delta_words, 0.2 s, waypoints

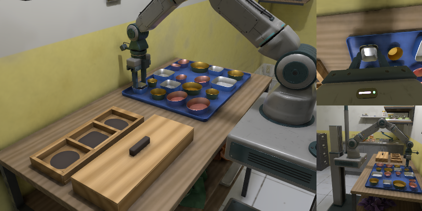R -81 492 1115, 0 100 0, 55 0 83, 47. Base. Camera 540, 0 48 88, 100 0 0

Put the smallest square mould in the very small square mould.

R down 1 tipaway 0 open 20 B500500500
